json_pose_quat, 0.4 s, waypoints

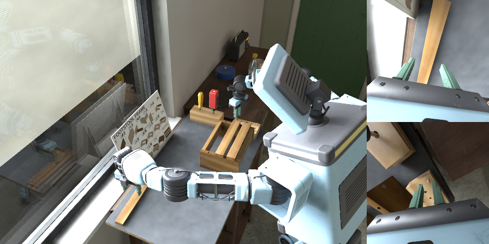R 598 -265 936, -1 1 -100, 1 -100 -1, 22. L 589 493 928, -1 -1 -100, -92 -39 1, 64. Base. Camera -294 955 2078, 58 -52 -62, -69 -72 -4
{"right": {"position": [0.598, -0.265, 0.936], "rotation": [0.003, -1.000, -0.004, 0.007], "gripper": 0.022}, "left": {"position": [0.589, 0.493, 0.928], "rotation": [0.007, 0.834, -0.552, 0.001], "gripper": 0.064}, "base": [0.000, 0.000, 0.000]}

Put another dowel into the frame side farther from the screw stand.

{"right": {"position": [0.601, -0.267, 0.909], "rotation": [0.002, -1.000, -0.004, 0.003]}, "left": {"position": [0.588, 0.493, 0.928]}}
